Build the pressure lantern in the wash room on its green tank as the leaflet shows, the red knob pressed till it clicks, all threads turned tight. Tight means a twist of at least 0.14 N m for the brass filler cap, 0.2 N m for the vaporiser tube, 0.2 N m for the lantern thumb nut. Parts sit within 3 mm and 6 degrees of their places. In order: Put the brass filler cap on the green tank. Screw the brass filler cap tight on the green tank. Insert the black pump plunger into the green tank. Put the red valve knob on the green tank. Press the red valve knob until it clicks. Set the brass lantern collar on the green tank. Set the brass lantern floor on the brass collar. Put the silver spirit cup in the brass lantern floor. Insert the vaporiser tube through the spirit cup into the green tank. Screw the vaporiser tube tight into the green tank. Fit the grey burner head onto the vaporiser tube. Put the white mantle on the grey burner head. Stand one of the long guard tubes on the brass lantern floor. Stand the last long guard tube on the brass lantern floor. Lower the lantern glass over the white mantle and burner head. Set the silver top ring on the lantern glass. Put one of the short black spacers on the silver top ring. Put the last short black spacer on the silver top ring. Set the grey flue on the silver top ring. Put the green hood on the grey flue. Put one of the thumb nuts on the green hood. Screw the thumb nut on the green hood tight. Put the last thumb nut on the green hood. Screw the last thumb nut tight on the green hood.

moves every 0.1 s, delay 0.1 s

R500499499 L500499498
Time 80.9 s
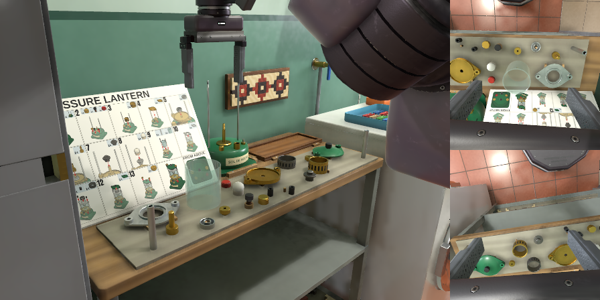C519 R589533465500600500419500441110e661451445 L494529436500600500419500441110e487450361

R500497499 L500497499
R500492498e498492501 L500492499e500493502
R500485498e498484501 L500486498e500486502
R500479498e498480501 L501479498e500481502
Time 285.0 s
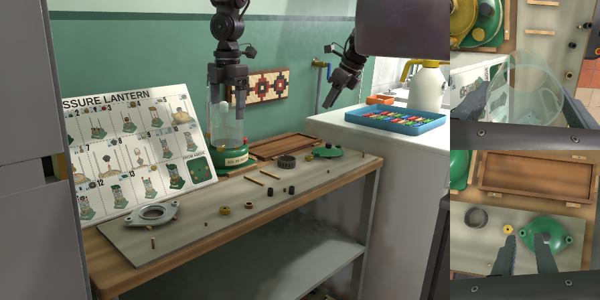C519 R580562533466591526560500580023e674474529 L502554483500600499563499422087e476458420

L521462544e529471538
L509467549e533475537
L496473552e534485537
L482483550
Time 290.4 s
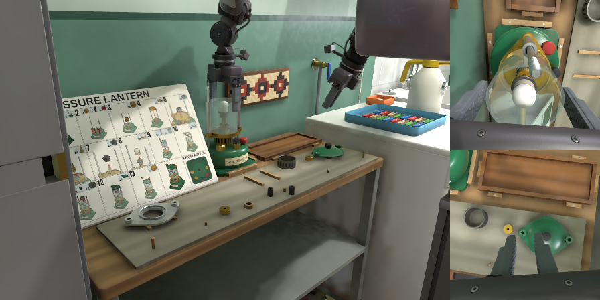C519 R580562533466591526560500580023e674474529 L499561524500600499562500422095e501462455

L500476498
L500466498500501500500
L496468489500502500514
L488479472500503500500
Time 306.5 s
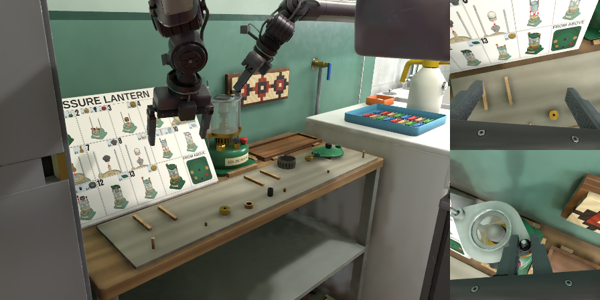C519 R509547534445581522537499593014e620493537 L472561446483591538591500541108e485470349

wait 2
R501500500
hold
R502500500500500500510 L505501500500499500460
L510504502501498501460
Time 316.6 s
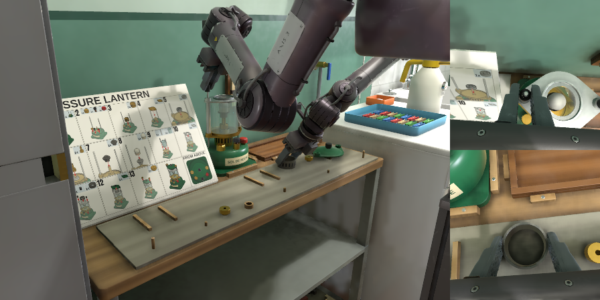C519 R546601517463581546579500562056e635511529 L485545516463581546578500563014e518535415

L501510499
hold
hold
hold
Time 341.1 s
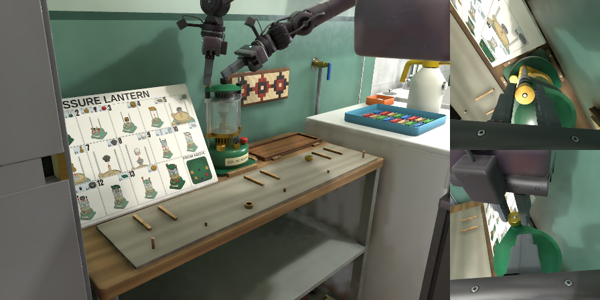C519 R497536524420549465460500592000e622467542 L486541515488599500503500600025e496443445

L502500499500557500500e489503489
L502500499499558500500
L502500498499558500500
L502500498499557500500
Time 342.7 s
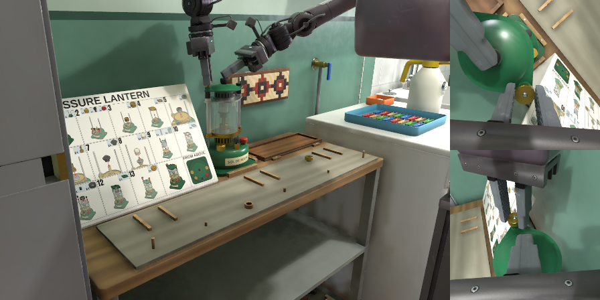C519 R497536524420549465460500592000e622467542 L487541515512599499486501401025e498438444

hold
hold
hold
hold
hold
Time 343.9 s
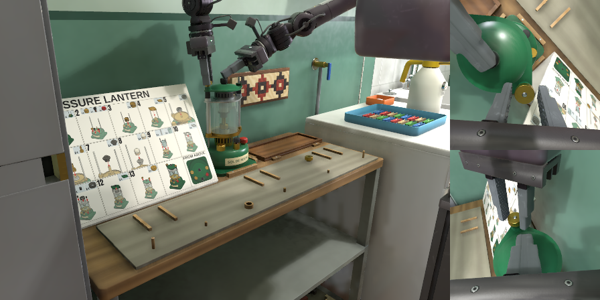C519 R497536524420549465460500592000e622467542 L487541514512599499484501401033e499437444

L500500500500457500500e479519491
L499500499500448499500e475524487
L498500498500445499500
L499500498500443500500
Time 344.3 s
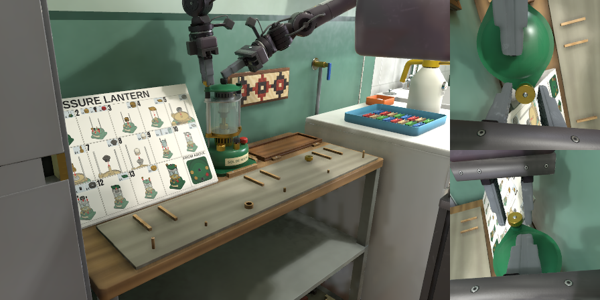C519 R498536524420549465460500592000e622467542 L487541515511599505536500407033e491443440

L501499499500443500500
L501500500500443500500
L500500500500443500500
L500500499500444500500e500508504
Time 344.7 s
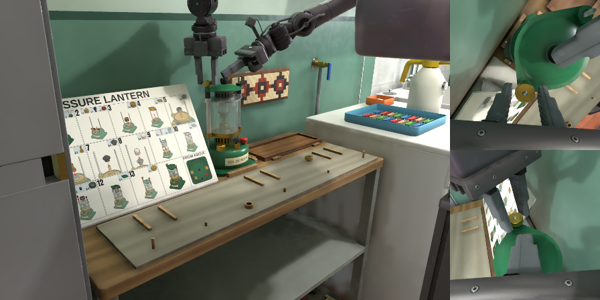C519 R497536524420549465460500592000e622467542 L487541515502599512598500479033e485449435

L500500499500445500500
L500499499500445500500
L500499498500444500500e509503514
L500500499500443500500e514495517
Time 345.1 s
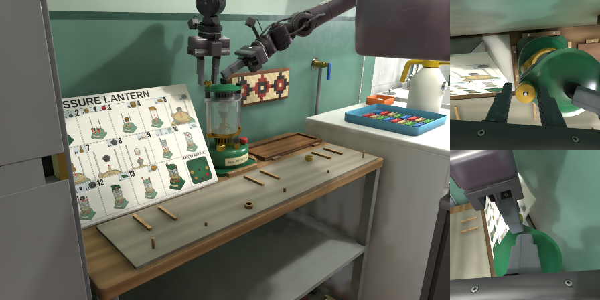C519 R497536524420549465460500592000e622467542 L487541515494599510586500551033e485453436

L500499499500443500500e516493518
L500499498500443500500e516496518
L500499498500443500500e517497518
L500500498500443500500e518498518
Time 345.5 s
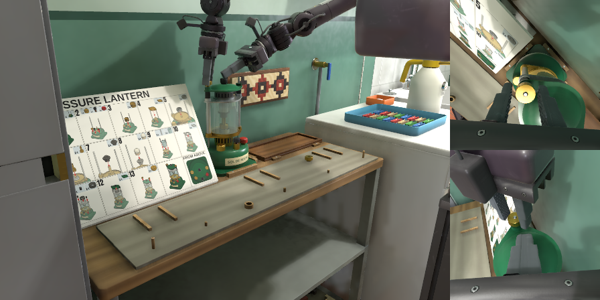C519 R497536524420549465460500592000e622467542 L487541515488599500505500600033e490450442

L500500498500443500500e518500518
L501500498500443500500e516502516
L501499498500443500500e514504514
L501500498500443500500e511506511
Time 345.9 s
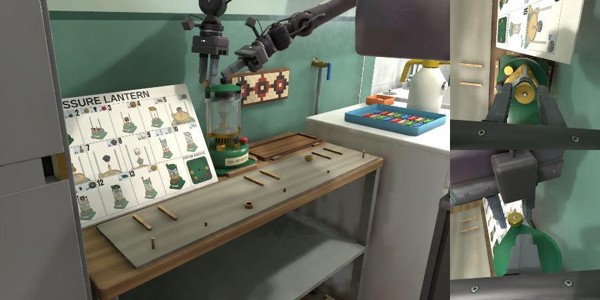C519 R497536524420549465460500592000e622467542 L487541514492599491426500568033e497449449

L501500498500443500500e508507509
L500500498500443500500e505506506
L501500498500443500500e501507503
L501499498500446500500e497505499
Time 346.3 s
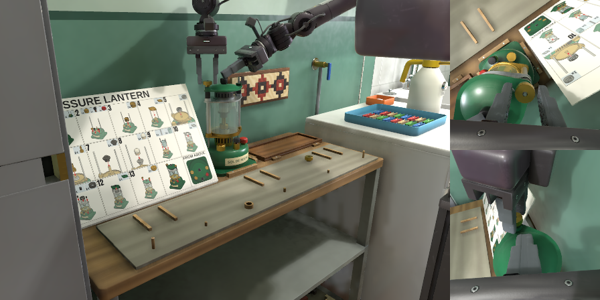C519 R497536524420549465460500592000e622467542 L487541514501599488400500497033e500451451

L500499498500451500486
L500500498500468500500
L500501497500490500500
L500499498500516500500
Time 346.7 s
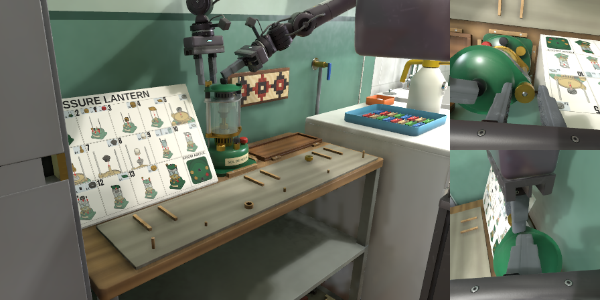C519 R497536524420549465460500592000e622467542 L487541514509599491425500433033e496453449

L500499498500538500500e514492509
L500499498500550501500
L500499498500556501500
L500499498500557500500
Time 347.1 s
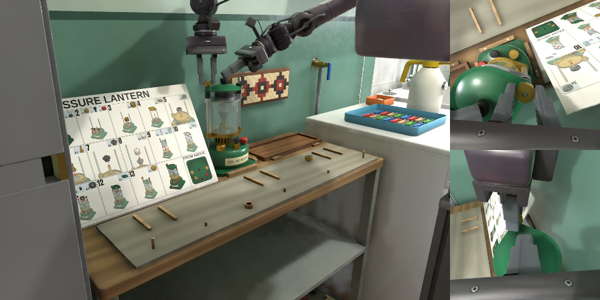C519 R498536524420549465460500592000e622467542 L487541514502599488401500487024e500449451

L500499498500557500500e504492500
L500499498500557500500e497498497
L500499498500557500500e493500495
L500499498500557500500e491499492
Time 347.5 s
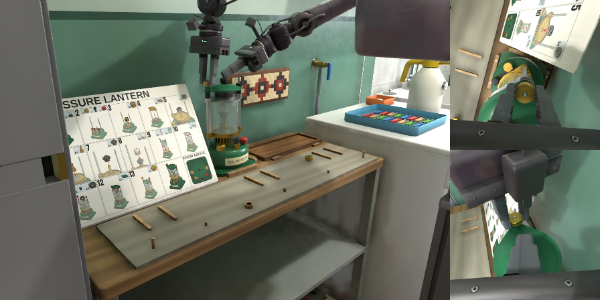C519 R497536524420549465460500592000e622467542 L487541514492599491427500568024e501445450

L500499499500557500500e490500491
L500499499500557500500e489500489
L500499499500557499500e488500488
L500499499500557499500e487502488
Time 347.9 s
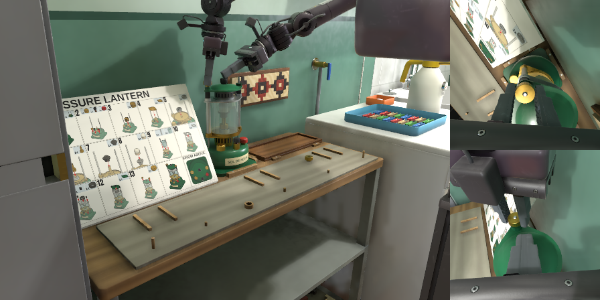C519 R497536524420549465460500592000e622467542 L486541515487599499495500600024e496444445

L500499499500557500500e489502489
L500499499500557500500
L501499499500557500500
L501499499500557500500
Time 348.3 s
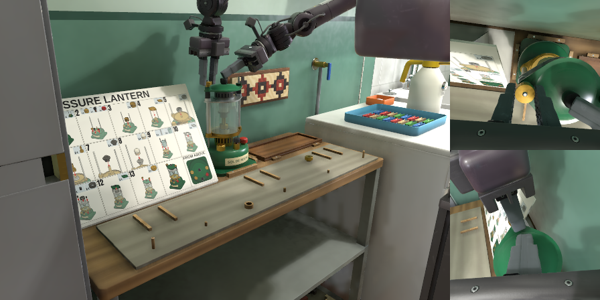C519 R497536524420549465460500592000e622467542 L487541515493599510581500559024e491442439

L501499499500557500500
L501499499500556500500
L501499498500555500500
L501499498500555500500e504502507
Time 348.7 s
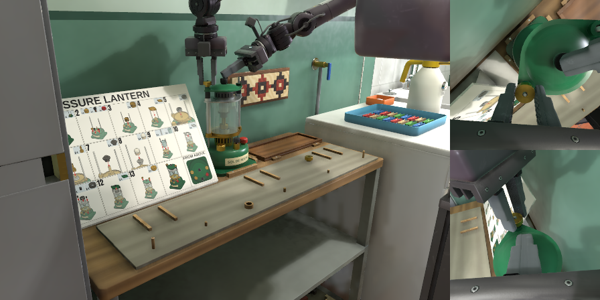C519 R497536524420549465460500592000e622467542 L487541515503599512597500477024e491438437

L501499498500555500500e503506508
L501499498500554500500e505508511
L501499498500554500500e507508514
L501499498500553500500e510507515
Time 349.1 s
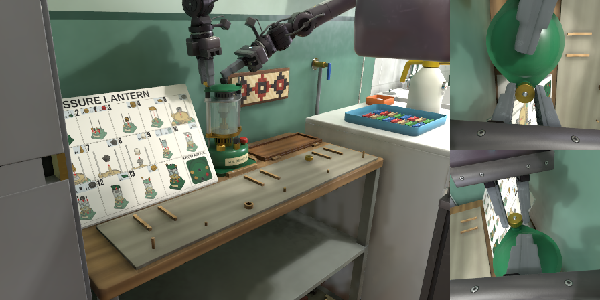C519 R497536524420549465460500592000e622467542 L487541515510599507557500418024e493439439

L501499498500551500510
L501499498500538500508
L501499498500518500500
hold
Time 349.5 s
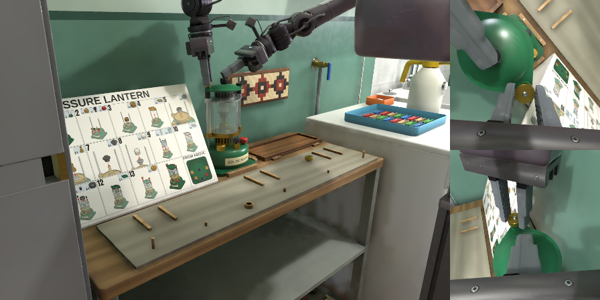C519 R497536524420549465460500592000e622467542 L487541515512599498486500401033e498439444

hold
L499500499500500500500
hold
hold
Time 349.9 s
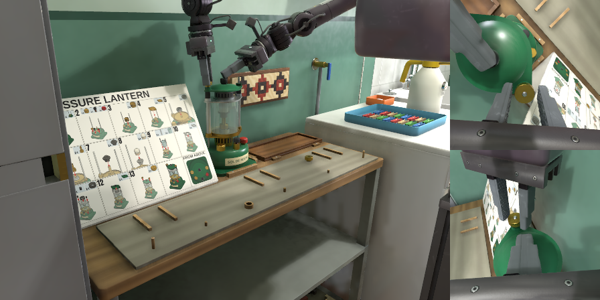C519 R497536524420549465460500592000e622468542 L487541515512599498484500401032e499438445

hold
L500500499500479500500
L500500499501457500500e479516489
L500500498500448500500e473525485
L499500498500445500500
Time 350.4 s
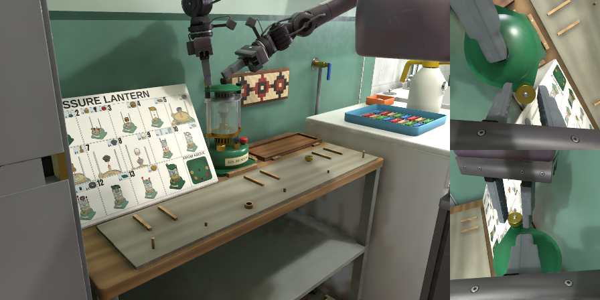C519 R498536524420549465460500592000e622467542 L488541515512599502516500401032e494441442

L499500499500443500500
L500499499500443500500
L500499499500443500500
L500500499500443500500
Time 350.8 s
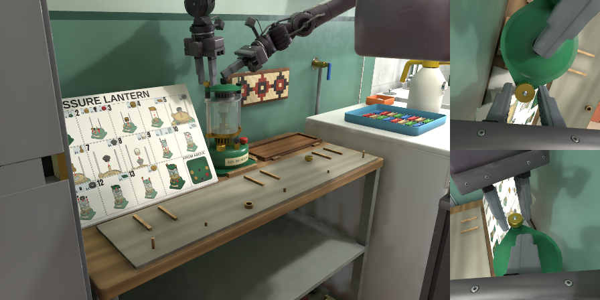C519 R497536524420549465460500592000e622467542 L487541515506599511586500448032e486449435

L500500499500444500500e500508504
L500500499500445500500
L500500500500445500500e506506511
L500500499500444500500e510501515
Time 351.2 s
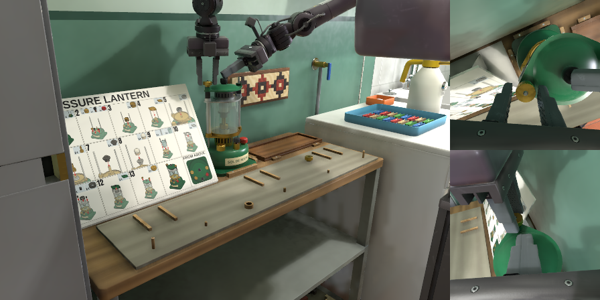C519 R497536524420549465460500592000e622467542 L487541515496599512595500531032e484453435

L500499499500443500500e514495518
L500499499500442500500e516493518
L500499498500442500500e518493519
L500499498500443500500e518496519
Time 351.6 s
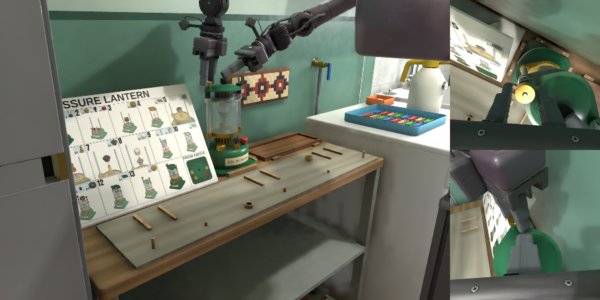C519 R497536524420549465460500592000e622467542 L486541515489599504537500593032e489451441

L500499498500443500500e517500518
L500500497500443500500e516502517
L500500497500443500500e515504516
L501500498500443500500e514505514
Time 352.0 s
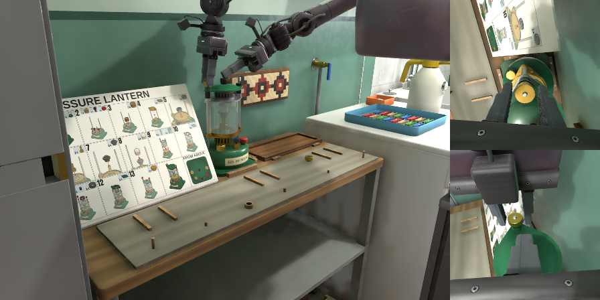C519 R497536524420549465460500592000e622467542 L486541514490599494452500588032e495449447

L501500498500443500500e512506512
L501499498500443500500e509506510
L501500498500443500500e505506506
L501500498500443500500e501506503
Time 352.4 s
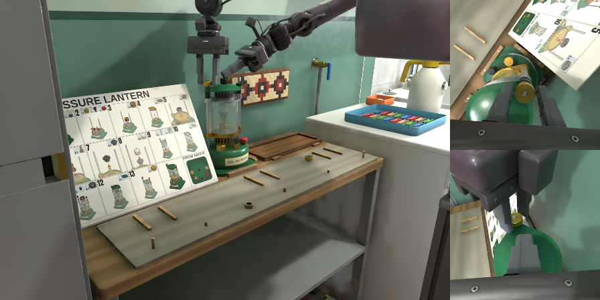C519 R498536524420549465460500592000e622467542 L487541514498599488402500519032e499450451

L501500498500446500500e497506499
L500499498500452500487e495504497
L500500498500469500500
hold
